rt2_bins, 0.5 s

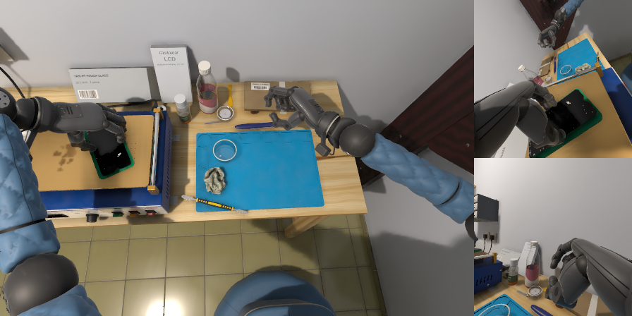R 651 76 140, 23 73 -65, 84 19 51, 5, tips 17 32 107, 25 62 109, 6 44 75, -13 40 66. L 577 469 145, 0 0 -100, -43 90 0, 50, tips 16 -14 123, 27 -79 125, 6 -82 124, -15 -75 121. Camera 274 194 728, 39 -5 -92, -5 -100 3

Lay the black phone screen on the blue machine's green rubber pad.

0 128 128 128 128 128 128 243 128 128 128 128 128 128 128 128 128 128 128 128 128 128 134 128 128 128 70 127 145 129 129 115 129 128 120 129 127 116 128
